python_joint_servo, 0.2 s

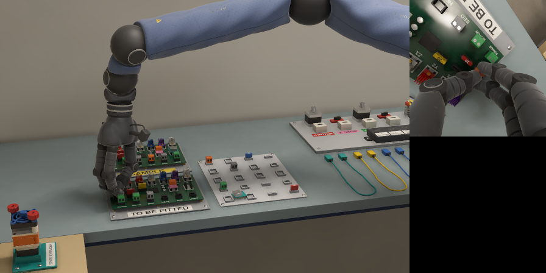R joints 105 3 -115 60 -67 32 66, 941 112 34, -3 18 -98, 8 98 18, 0, tips 0 -5 173, 15 8 177, -15 2 174. Torso joints 525. Base. Camera 6 1235 774, 48 -78 -39, -85 -52 -1
arm.servo_j([1.831, 0.051, -2.009, 1.051, -1.169, 0.554, 1.151])
arm.gripper.move(0.000)
arm.move_thumb(0.000, -0.005, 0.173)
arm.move_index(0.015, 0.008, 0.177)
arm.move_middle(-0.015, 0.002, 0.174)
torso.move(0.525)
base.move(0.000, 0.000, 0.000)

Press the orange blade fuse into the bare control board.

arm.servo_j([1.816, 0.037, -2.021, 1.036, -1.165, 0.542, 1.151])
arm.move_thumb(0.000, 0.020, 0.158)
arm.move_index(0.015, -0.017, 0.165)
arm.move_middle(-0.015, -0.015, 0.165)
torso.move(0.524)
